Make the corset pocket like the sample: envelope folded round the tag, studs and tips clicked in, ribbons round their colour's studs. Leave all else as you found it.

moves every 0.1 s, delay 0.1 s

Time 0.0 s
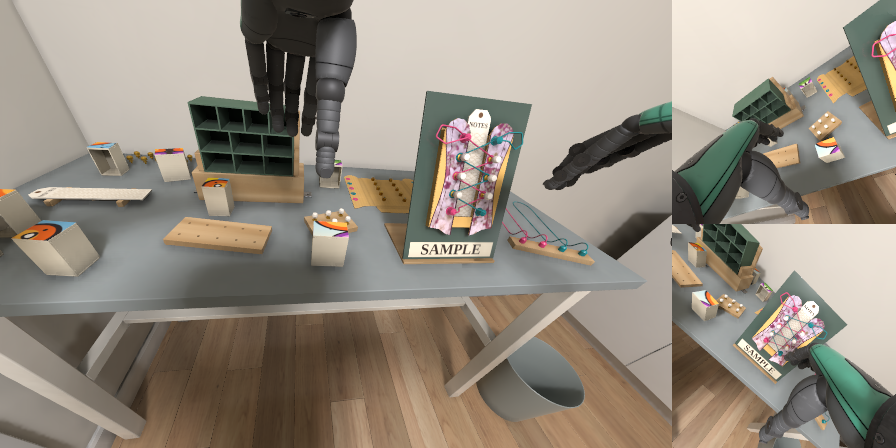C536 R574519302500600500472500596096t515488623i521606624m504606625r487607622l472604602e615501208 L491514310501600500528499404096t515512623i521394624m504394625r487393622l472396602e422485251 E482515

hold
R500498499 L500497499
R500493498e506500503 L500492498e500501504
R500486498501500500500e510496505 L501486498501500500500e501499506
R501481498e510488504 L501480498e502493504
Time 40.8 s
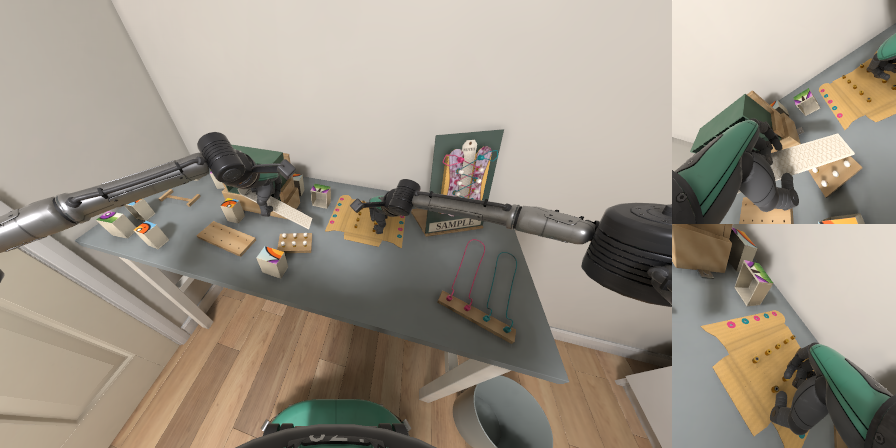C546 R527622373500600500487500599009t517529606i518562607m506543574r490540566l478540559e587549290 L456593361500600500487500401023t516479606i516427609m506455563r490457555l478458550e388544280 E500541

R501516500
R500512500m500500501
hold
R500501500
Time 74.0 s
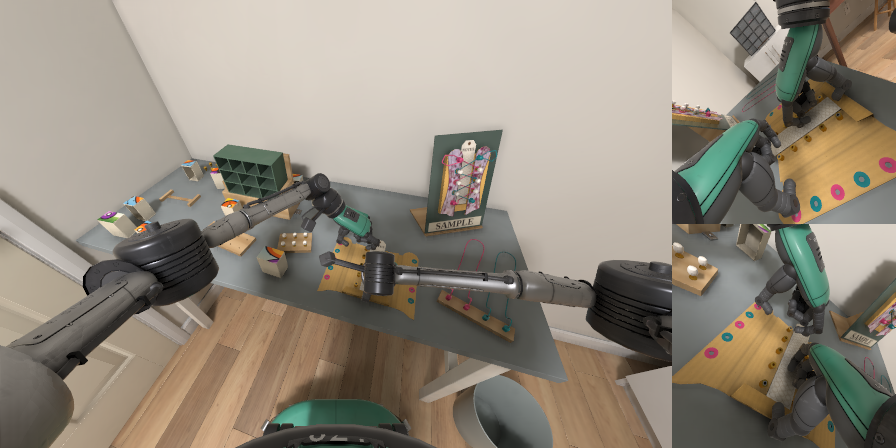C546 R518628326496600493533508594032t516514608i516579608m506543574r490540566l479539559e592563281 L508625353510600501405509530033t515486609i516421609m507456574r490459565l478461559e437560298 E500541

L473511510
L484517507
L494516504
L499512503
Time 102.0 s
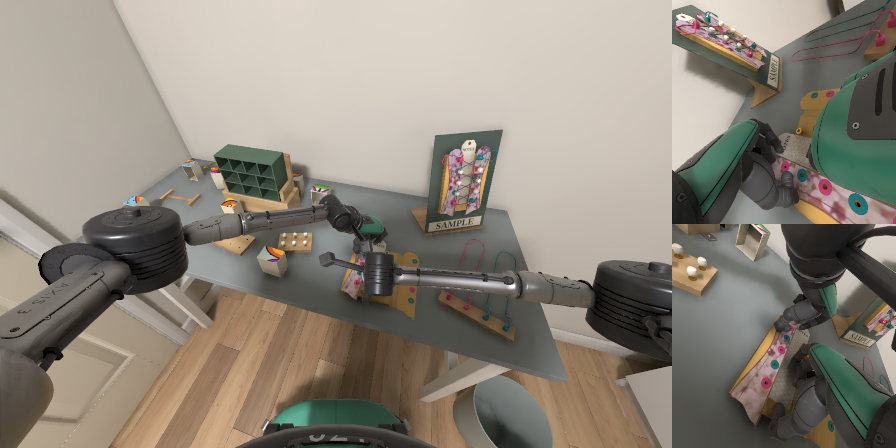C546 R518628326496600494533507594032t515514608i516579608m506543574r490540566l479539559e592563281 L520629355502600505413504451013t517473606i517435607m506456574r490460566l478461560e431555299 E500541

Lt500497500i500502499
Lt501495497i502510495m500500498r500500498l501500498
Lt502486493i504518490m500500497r500500497
Rt500500501 Lt503479488i505522486m500500497r500500497l501499497
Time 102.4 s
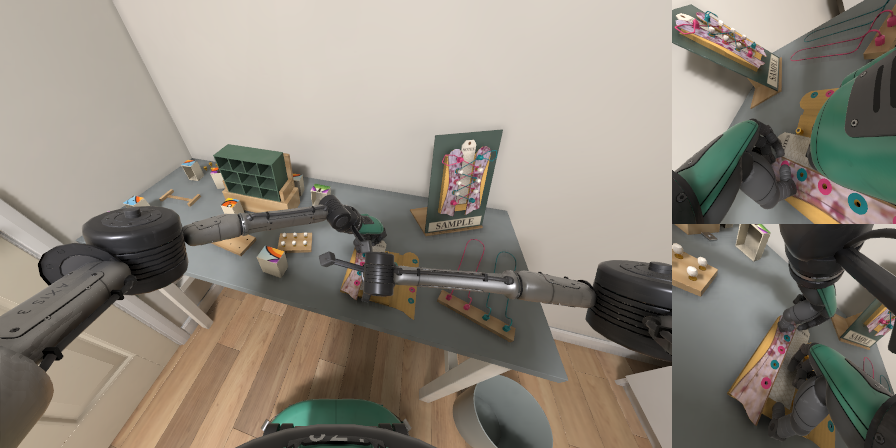C546 R518628326496600494533507594032t515514608i516579608m506543574r490540566l479539559e592563281 L520629355502600505413504451000t518464603i520447602m506456572r490460565l479461558e431556299 E500541

Lt502484492i502512494m500500497r500500497
Lt499506505i498490506m500500502r500500502l500500502
Lm500500502r500500502
Lr500500502l500500502
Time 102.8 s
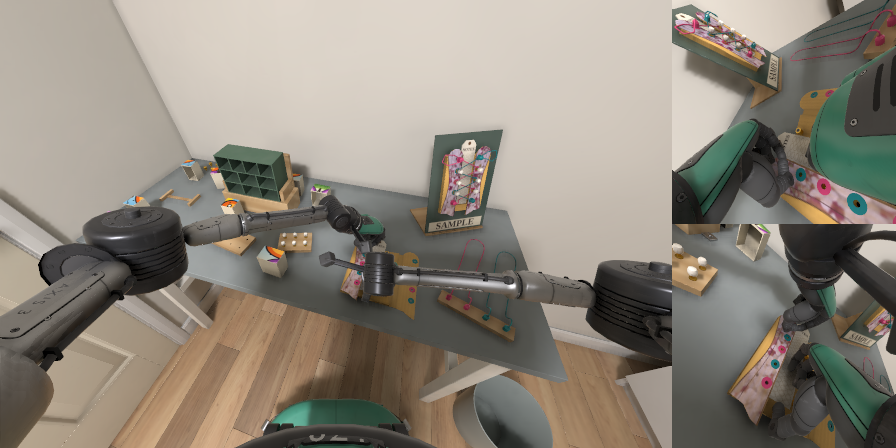C546 R518628326496600494533507594032t515514608i516579608m506543574r490540566l479539559e592563281 L521629355502600505413504451000t518463605i519442606m507456572r490460565l479461559e431556299 E500541

Lt499505502m500500502r500500501l500500501
Lt500504502
Lt500504502
L499503503
hold
Ri500510506 L499503502
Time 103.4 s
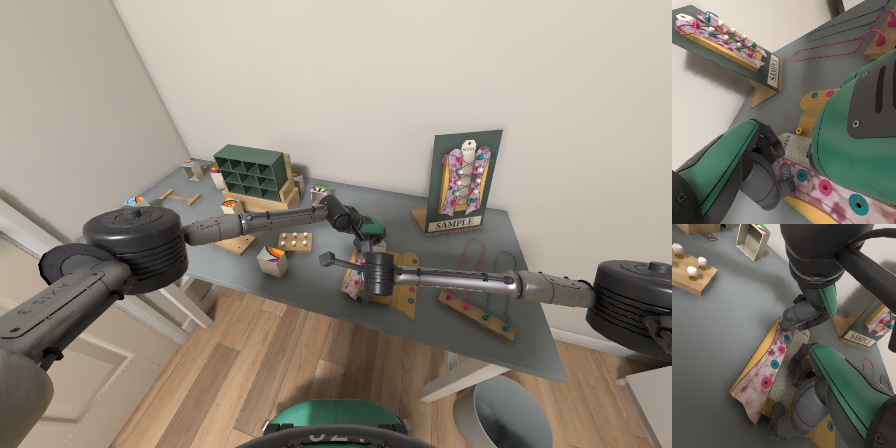C546 R518628326496600494533507594032t516514608i516579608m506543574r490540566l479539559e592563281 L521629355502600505413504451004t518467606i518439608m507456574r490460566l479461560e431555299 E500541

hold
Lt500503502
hold
L499505502
L499507502
L499510502
L499513502
L499515502
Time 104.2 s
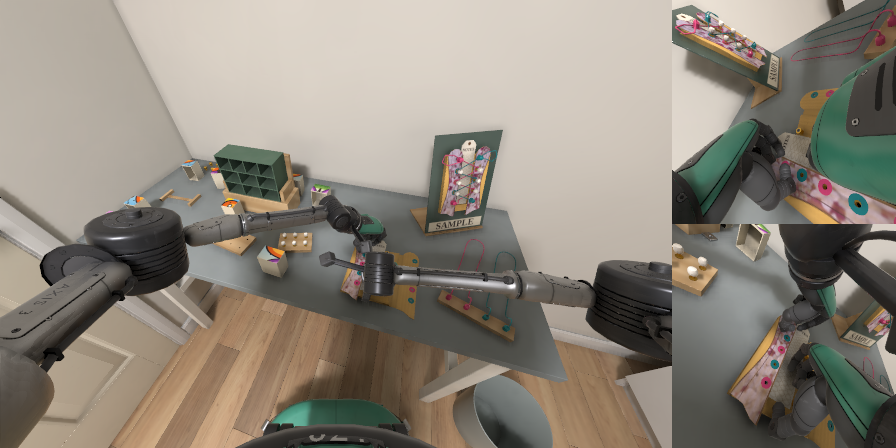C546 R518628326496600494533507594031t515515608i516580608m506543574r490540566l479539559e592563282 L521629356503600505413505451004t518467605i518439608m507456574r490460566l479461560e432556300 E500541

Ri500509506 L499518502t500502503
R500518498 L499519502t500500502i500502500
Lt501496500i501505498m500500497r500499498l500500498
Rt500498500i500508506 Lt501493499i502508497r500500497l501500497
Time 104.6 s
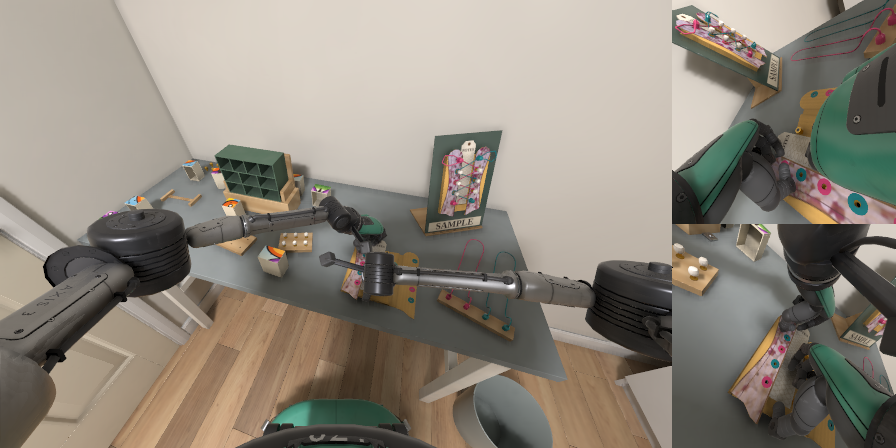C545 R518628326496600494533507594032t515515608i516580608m506543574r490540566l479539559e592563282 L521630356503600506413505451003t518465603i518439606m507456573r490460565l479461559e432557300 E500541

Lt501493500i501509497m500500497r500500497
Ri500508506 Lm500500497r500500497l501499497
Rt500499501i500508506 L498517502t501496502i500502501m500500497r500500497
R500518498 L499519502t501499503i500498503m500500497r500500497l500500498
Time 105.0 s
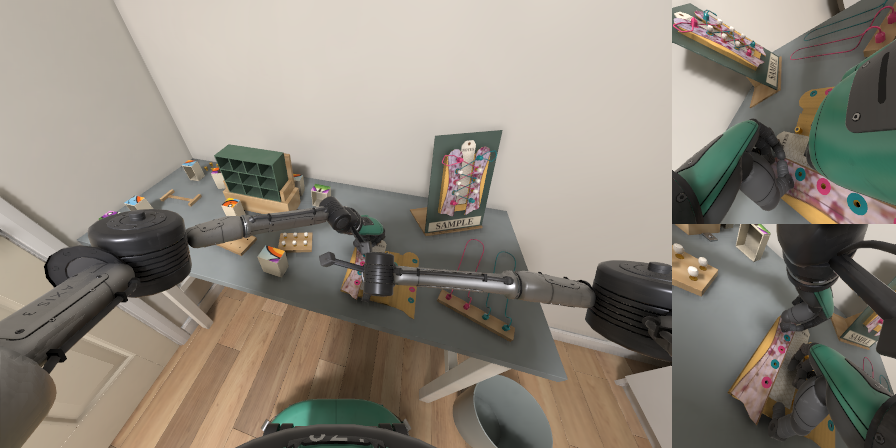C546 R518628326497600495533506594032t515514608i516580608m506543574r490540566l479539559e592563282 L521630356502600505413505451000t517461601i520447603m507456569r490460561l479460555e432557300 E500541

Ri500507506 L499520502i499497503m500500497r500500497l500500498
L499521502t501502504i499496504m500500497l500500498
Lt500503504i498495504r499499499l500499498
L499522502t500503505i498494505r499498500l500499500
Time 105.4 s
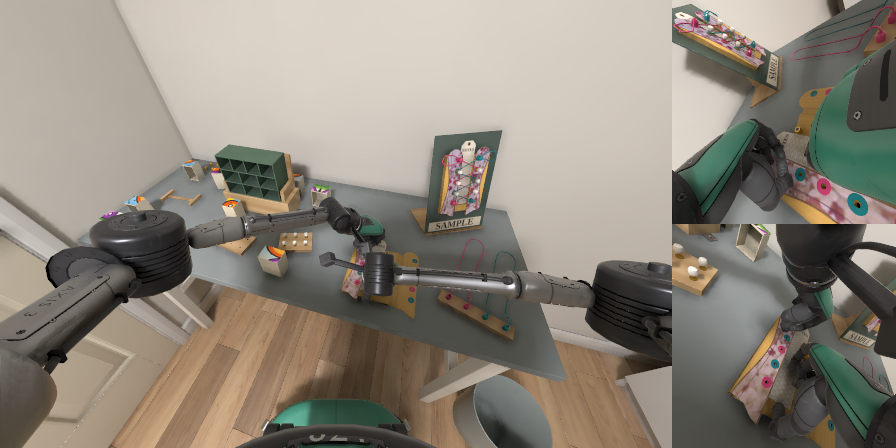C545 R518628326497600494533506594032t515514608i516580608m506543574r490540566l479539559e592563282 L521630356503600506413505451000t517461601i520447603m507456565r490460558l479460553e433557300 E500541

R500519498 Lt500504505m500500502r500499501l500500501
Ri500506507 L498522501i498493505m500500503r500500502l500501502
Lm500500504r500500503l501501503
L497523500r500500503
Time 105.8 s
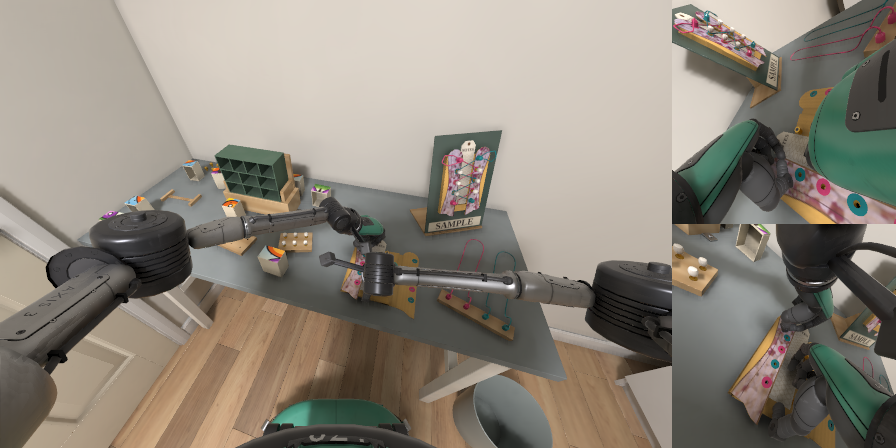C545 R518628327496600495533506594032t515514608i516580608m506543574r490540566l479539559e592563282 L521630356503600506413505451000t517462601i519446603m507456568r490459560l479460555e432557300 E500541

Rt500500501 Lt501505505m500500503l500500502
Ri500506506 L496523500r500501502l500500502
hold
Lm499500501
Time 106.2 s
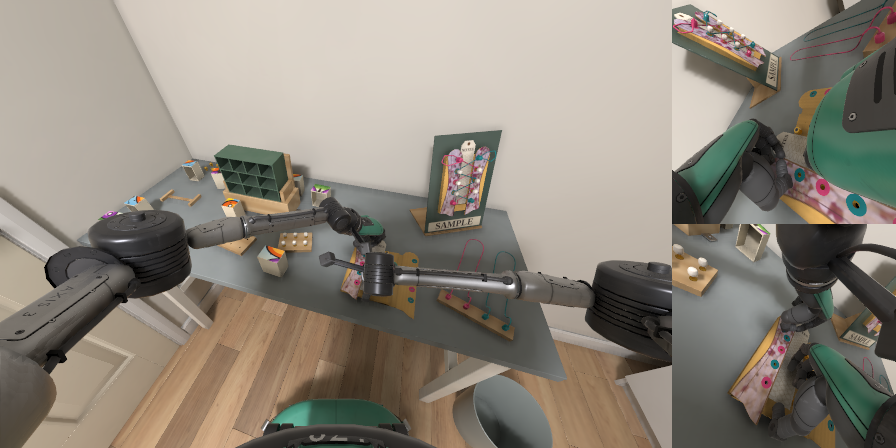C545 R518628326496600495533506594032t515514608i516580608m506543574r490540566l479539559e592563282 L521630356502600506413505451000t516461601i519444604m506457571r490460564l479460558e432557300 E500541

Lr500500501
Lm500500501
R501512498
R501499499 Lm500500501
R502489501i500504506
R502484504i500502503 Ll500500501
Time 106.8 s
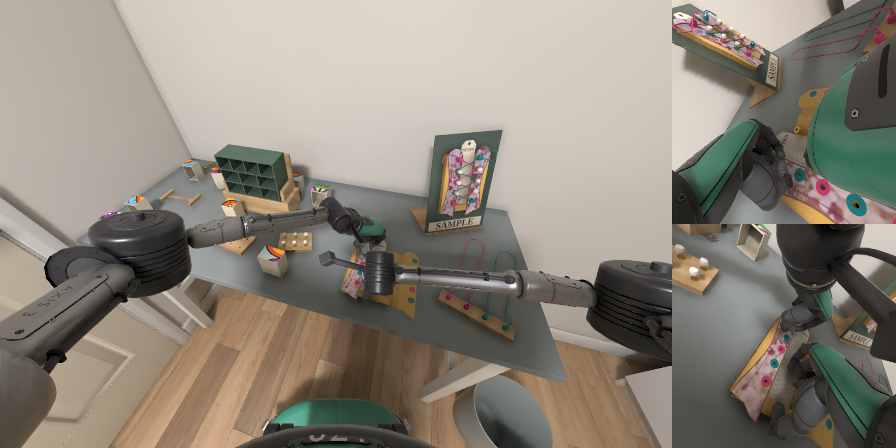C546 R518626325497600492532509594034t515514609i516584613m506543574r490540566l479539559e593562281 L521630355502600505413505451000t516461601i519445603m506457572r490460564l479460558e432557299 E500541

R506486503499494500500t500500499i500497497
R515494501501483501500i500495495
R522500500503474501500e535480477
R524502500504471501500i500498498e536477473
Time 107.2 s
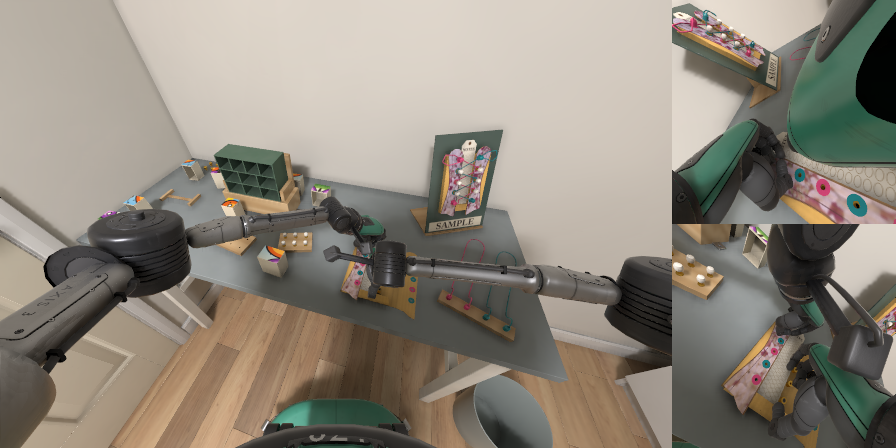C546 R522621324498600492517508598032t515514608i516580610m506543574r490540566l479539559e602556276 L521630355502600505413505451000t517462601i519444603m506457572r490460564l478460559e432557299 E500541

R524503499504471501500
R524503499503472501500
R525502499503472501500
R525502499504472502500
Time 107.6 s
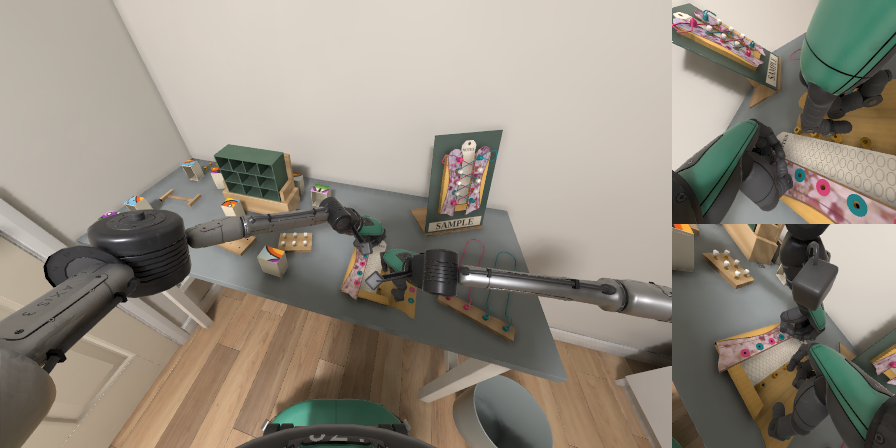C546 R532622323499600498474502597032t515514608i516579609m506543574r490540566l479539559e614548263 L521630355502600505413505451000t517462601i519444603m506457572r490460564l478460559e432557299 E500541

R525503499504472502500
R524504500503472501500
R520507501503477501500
R513515502502486501500
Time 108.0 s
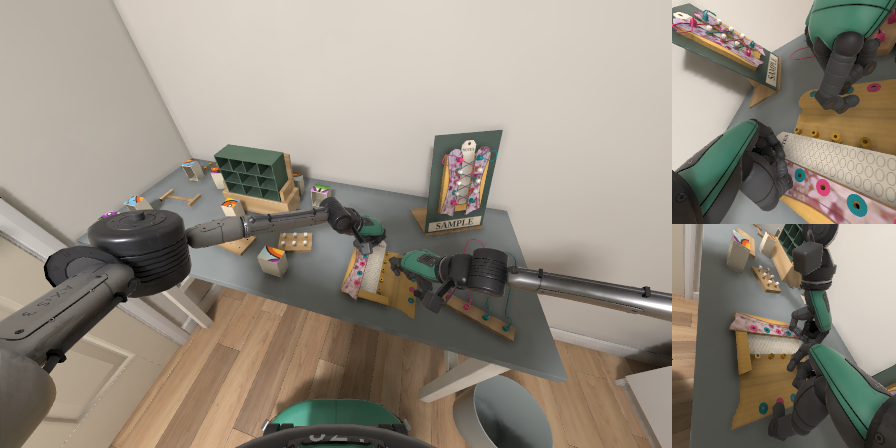C546 R542622322498600504438496579032t515514608i516579609m506543574r490540566l479539559e620541254 L521630355502600505413505451000t517462601i519444603m506457572r490460564l478460559e432557299 E500541

R506519501500494500500
R502516501499498500500
R501510502
R501507503
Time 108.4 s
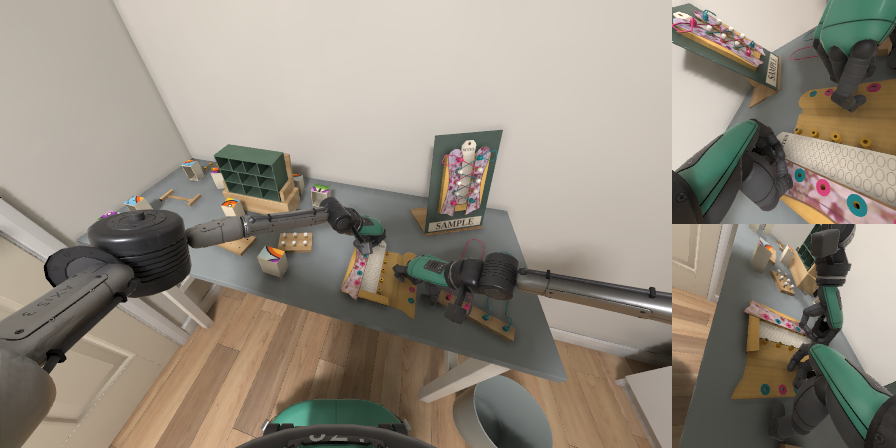C546 R545628321496600504432494573032t515514608i516579609m506543574r490540566l479539559e619542254 L521630355502600505413505451000t517462601i519444603m506457572r490460564l478460559e432557299 E500541

hold
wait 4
R500502503
R500503504
hold
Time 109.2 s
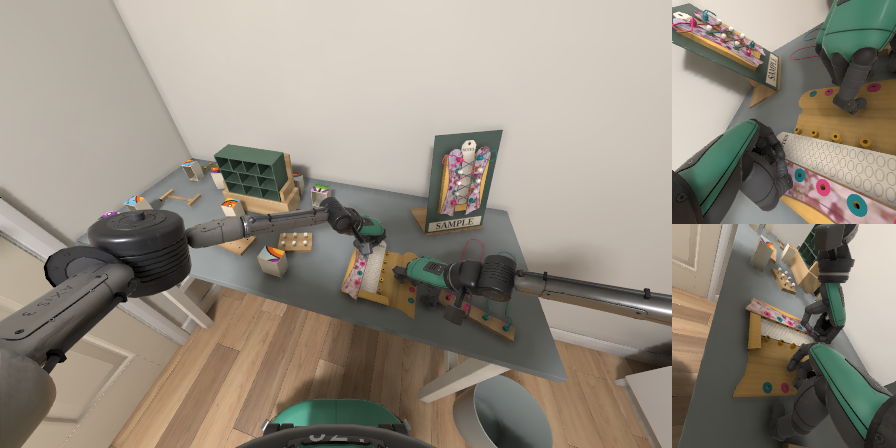C546 R545629321497600504432494573032t515514608i516579609m506543574r490540566l479539559e619543255 L521630355502600505413505451000t517462601i519444603m506457572r490460564l478460559e432557299 E500541

hold
R499503506502500500500
R497502508504501500500
R496502507503501500500
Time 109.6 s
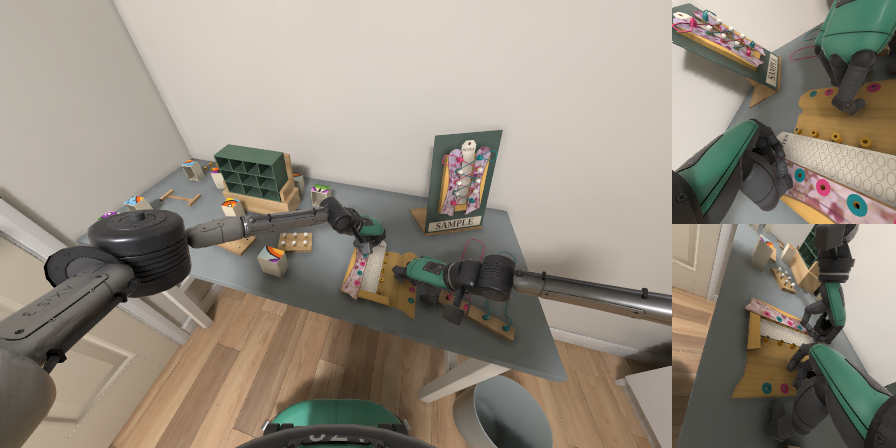C546 R544629322497600507432493573032t515514608i516579609m506543574r490540566l479539559e619543255 L521630355502600505413505451000t517462601i519444603m506457572r490460564l478460559e432557299 E500541

R496503506
R497503505t501500501
R497502505
R496502505
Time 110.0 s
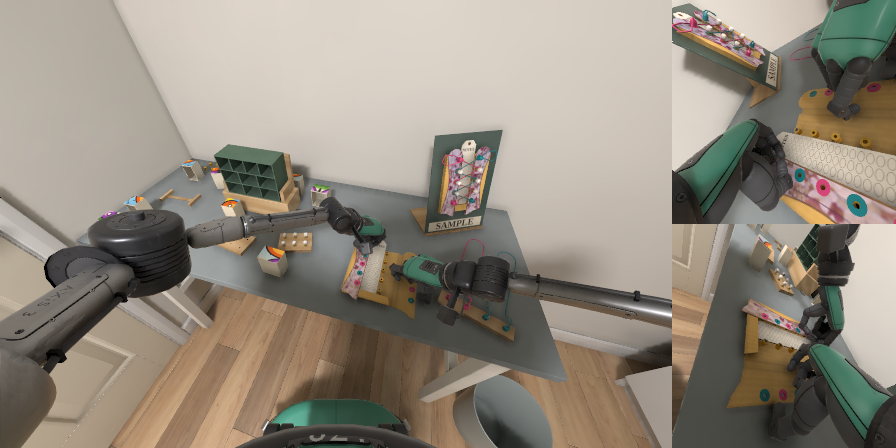C546 R543629324497600509432492573032t515514608i516579609m506543574r490540566l479539559e618544256 L521630355502600505413505451000t517462601i519444603m506457572r490460564l478460559e432557299 E500541

R496503505
R496503504
R497502504t502502500
R497500504
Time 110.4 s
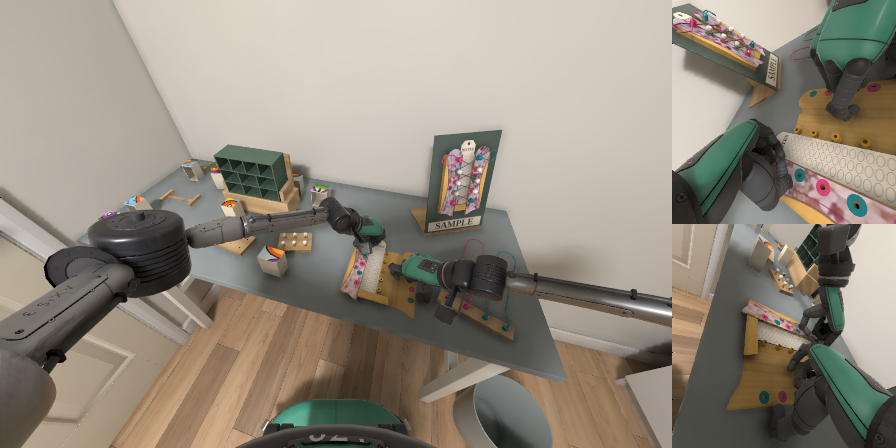C546 R542629324498600509432492573033t514513609i516579609m506543574r490540566l479539559e618544256 L521630356502600505413505451000t517462601i519444603m506457572r490460564l478460559e432557300 E500541

R497497504t503503500
R496493505t503503499
R495489505t504504499
R493487506t504504498
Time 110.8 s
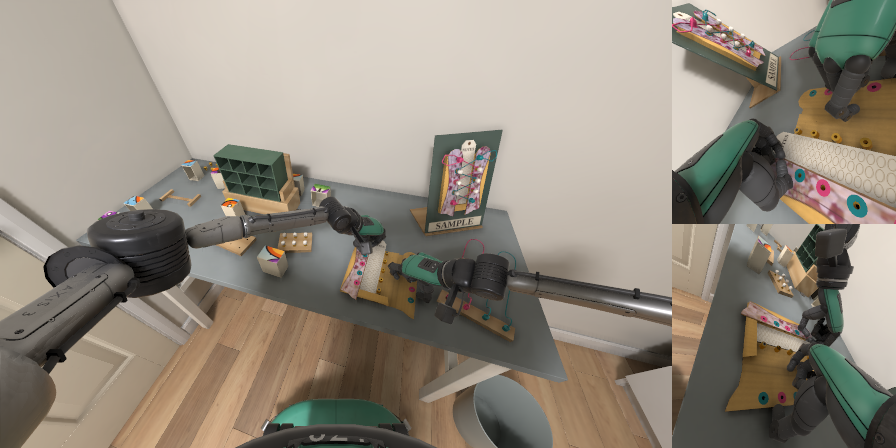C546 R542627324497600508432492573034t514512610i516579609m506543574r490540566l479539559e618543256 L521630355502600505413504451000t516462601i519445603m506457572r490460564l478460559e432557299 E500541

R491487507t503505498
R489488508501500501500e499496505
R490490507501500501500t499500500
R488492507501500502500t498498500
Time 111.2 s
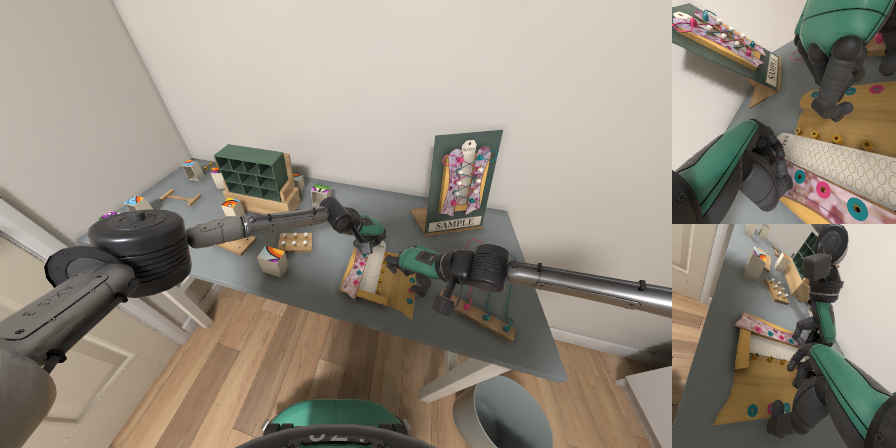C546 R538621325496599510432490573029t518517608i516579609m506543574r490540566l479539559e618542257 L521630355502600505413505451000t516462601i519444604m506457572r490460564l478460559e432557299 E500541

R485495507501500502500
R482499508501500502500
R481502509502500502500
R482506510
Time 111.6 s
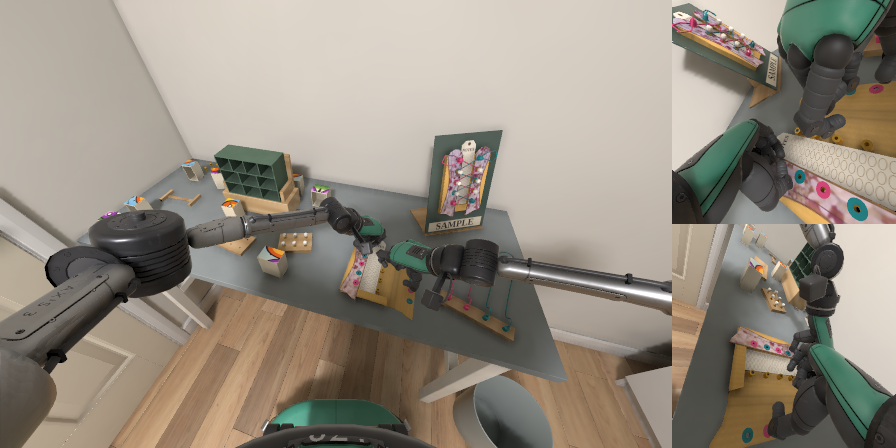C546 R531619327494599512432487573031t516515608i516579609m506543574r490540566l479539559e616545262 L521630355502600505413505451000t516462601i519444604m506457572r490460564l478460559e432557299 E500541

R484511508501500501500
R494513505
R504513501
R513514498
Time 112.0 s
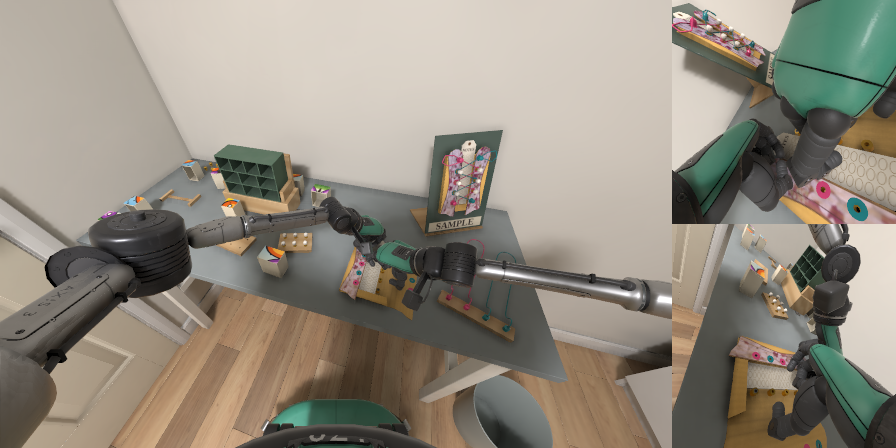C546 R526622329493599514433485572031t516515608i516579609m506543574r490540566l479539559e614548264 L521630355502600505413505451000t516462601i519444604m506457572r490460564l478460559e432557299 E500541

R517515497
R516513497
R512510498
R507507500
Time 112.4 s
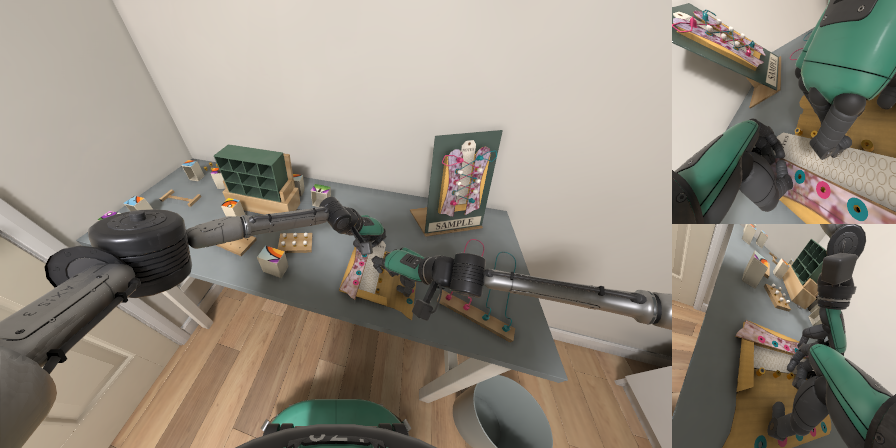C546 R532627327492599514433485572031t516515608i516579609m506543574r490540566l479539559e616548260 L521630355502600505413505451000t516462601i519444604m506457572r490460564l478460559e432557299 E500541

R503505502
R500504504
R497504505t500499501
R495504505
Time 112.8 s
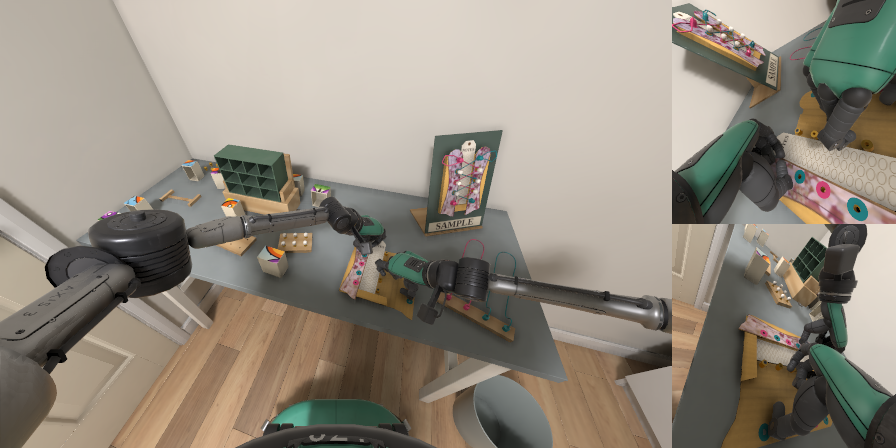C546 R533628327493599514433485572031t516515607i516579609m506543574r490540566l479539559e616548260 L521630356502600505413505451000t516462601i519443604m506457572r490460564l478460559e432557299 E500541

R495504505
R495504504
R496504504500500501500
Rt501500501
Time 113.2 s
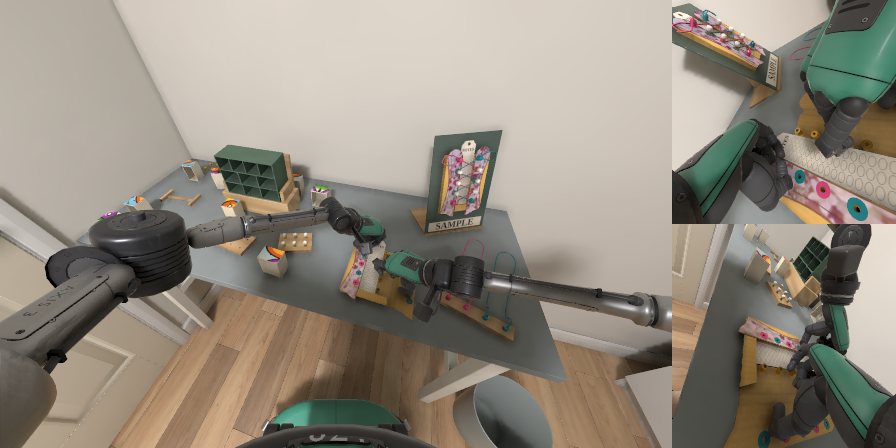C546 R531628327493599514433485572032t515514608i516579609m506543574r490540566l479539559e615549261 L521630356502600505413505451000t516462601i519444604m506457572r490460564l478460559e432557299 E500541

hold
hold
R500501503t502500502
R502497502
R511496498498501499500
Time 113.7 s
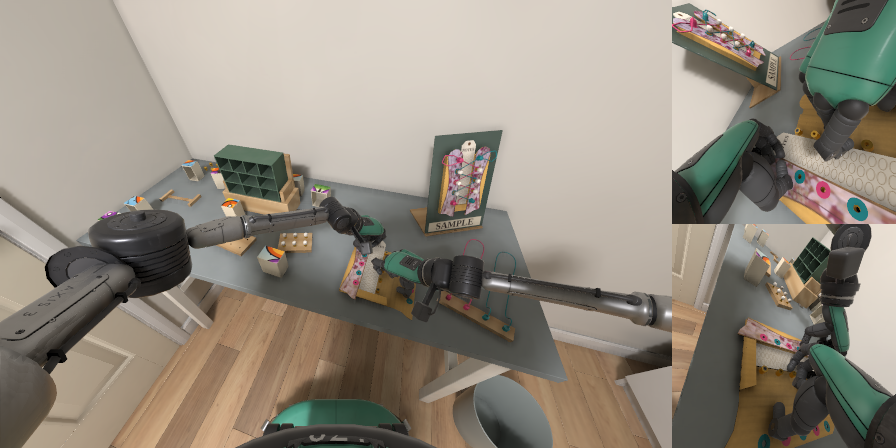C546 R531627327492599514433485572032t516515609i516579609m506543574r490540566l479539559e615549261 L521630355502600505413505451000t516462601i519444604m506457572r490460564l478460559e432557299 E500541

R521496494496502498500t500500499
R526500492496501498500
R525505494497500498500t499500499
R515508497
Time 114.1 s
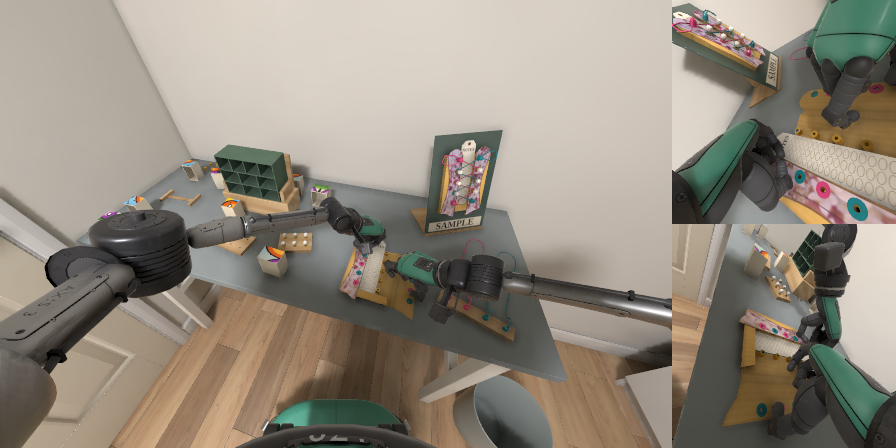C546 R541627323496599510433490574031t516515608i516579609m506543574r490540566l479539559e619544255 L521630356502600505413504451000t516462601i519444604m506457572r490460564l478460559e432557299 E500541

R506510500499500499500
R501508502
R499504504
R498503504
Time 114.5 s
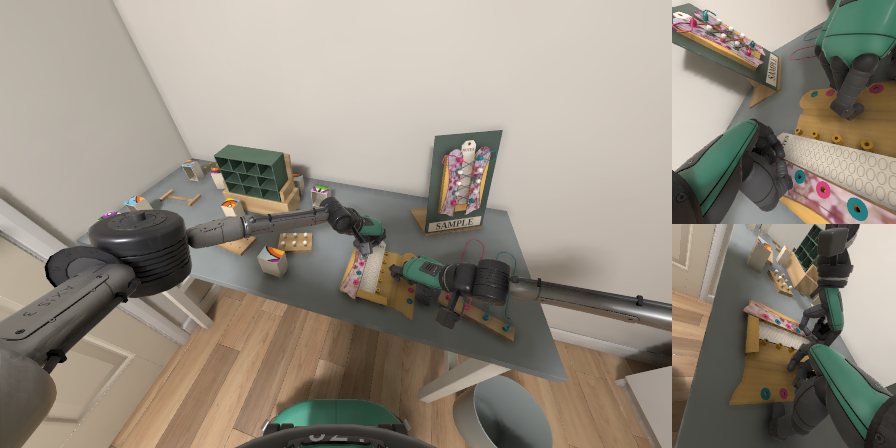C546 R542629323496600509433491574031t515515608i516579609m506543574r490540566l479539559e619544255 L521630356502600505413505451000t516462601i519444604m506457572r490460564l478460559e432557299 E500541

R497503505
R496503505
hold
R497503504t501501500
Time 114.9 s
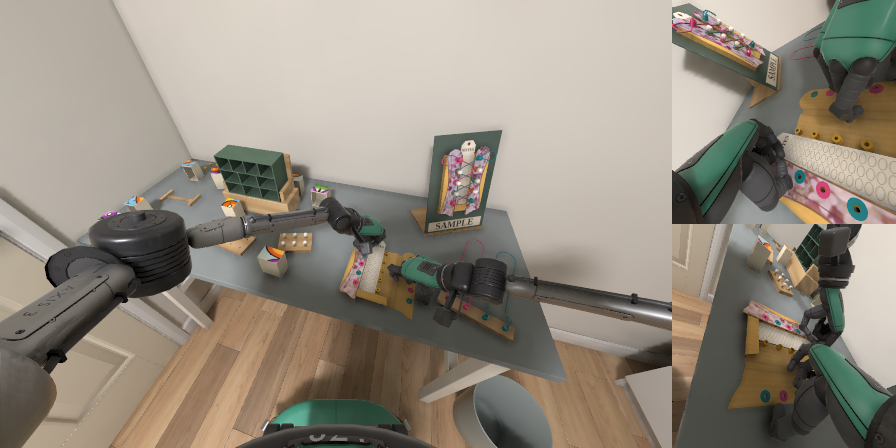C546 R541629323497600509433491574033t514514608i516579609m506543574r490540566l479539559e618545256 L521630356502600505413505451000t516462601i519444604m506457572r490460564l478460559e432557299 E500541

Rt502501500
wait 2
R497502505e499499504
R496502505t503502500e499499504
hold
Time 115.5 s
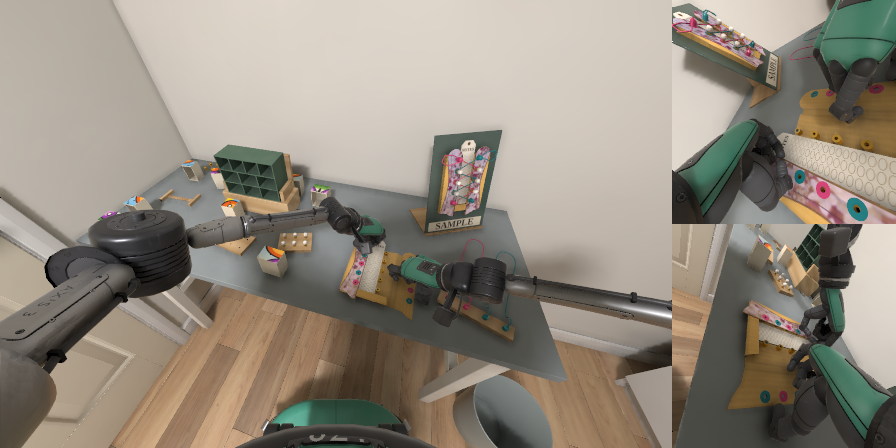C546 R541629323497600509433491574033t515513608i516579609m506543574r490540566l479539559e618544256 L521630356502600505413504451000t516462601i519444604m506457572r490460564l478460559e432557299 E500541

R496502504t503503500
R496501504
Rt503504499
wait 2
Rt504505499
R496500504
R496499504t504506498
hold
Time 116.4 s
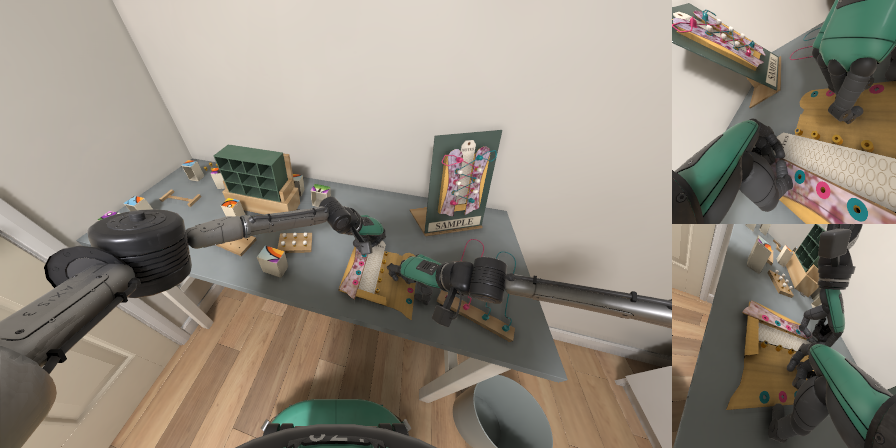C546 R541628323497600509433491574033t515513609i516579609m506543574r490540566l479539559e618544256 L521630356502600505413504451000t516462601i519444604m506457572r490460564l478460559e432557299 E500541

R497498504
R496497505
R496498505t503506498 L496523499499499500500
hold
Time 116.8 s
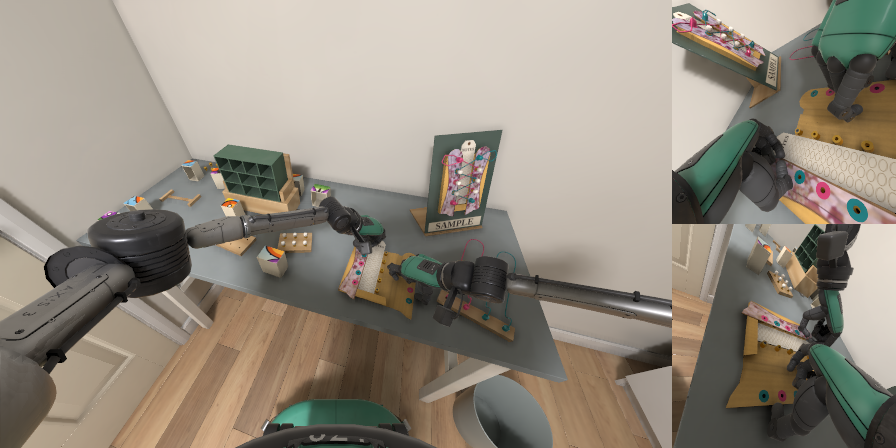C546 R541628323497600509433491574033t516513609i516579609m506543574r490540566l479539559e618544256 L521630356502600505413504451000t516462601i519444604m506457572r490460564l478460559e432557299 E500541

hold
R496498505t502507498
R495495505t502507497
R495493505
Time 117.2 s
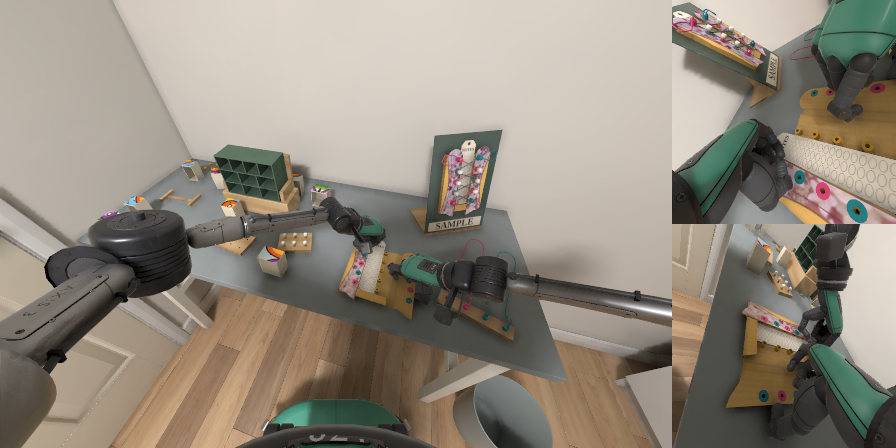C546 R541627323497600509433491574033t516514609i516579609m506543574r490540566l479539559e618543256 L521630356502600505413504451000t516462601i519444604m506457572r490460564l478460559e432557299 E500541

R494492505
R493491506t500503499
R493490506t498497502
R492489506500500501500t498495502
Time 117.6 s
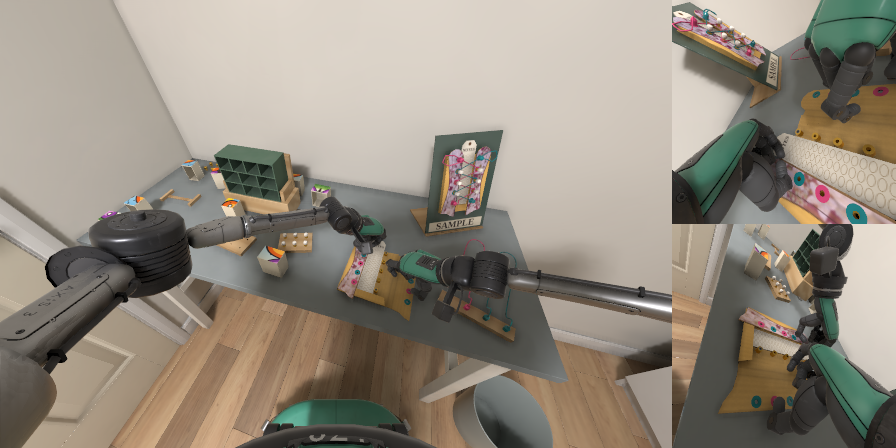C546 R539623324497600509433491574027t518520606i516579609m506543574r490540566l479539559e619543256 L521630355502600505413504451000t516462601i519443604m506457572r490460564l478460559e433557299 E500541

R490490506501500502500
R487492508
R485495508501500502500
R483498509502500502500
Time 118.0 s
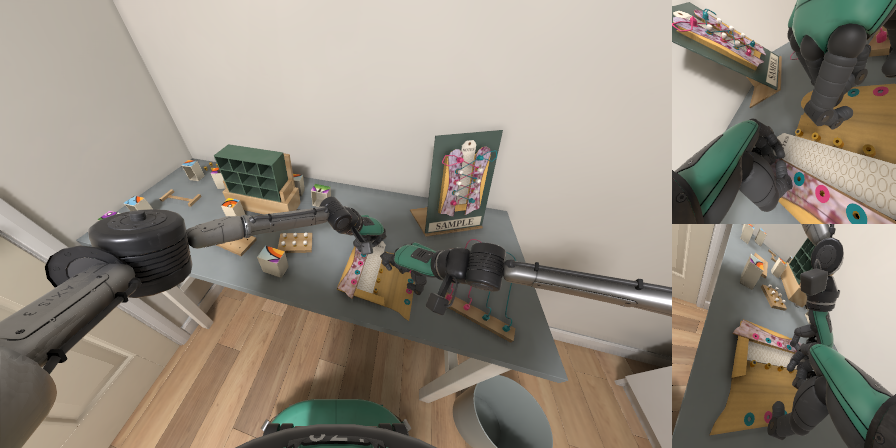C546 R534619326495599511433488574031t516515608i516579609m506543574r490540566l479539559e617543259 L521630356502600505413504451000t516462601i519443604m506457572r490460564l478460559e432557299 E500541

R482502509
R482507509501500501500
R484510509501500502500
R494513505
